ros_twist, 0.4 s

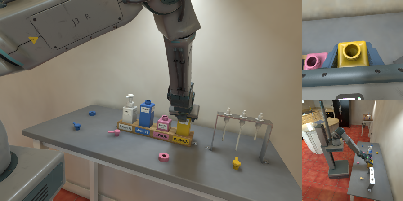R 573 -446 107, 78 -21 -59, -26 -97 0, 54. Base. Camera -173 -338 367, 96 7 -26, 9 -99 8

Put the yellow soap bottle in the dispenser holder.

twist: {linear: {x: 0.000, y: 0.001, z: -0.047}, angular: {x: 0.00, y: 0.00, z: 0.00}}
gripper: {position: 0.044}
cmd_vel: {linear: {x: 0.000, y: 0.000}, angular: {z: 0.000}}
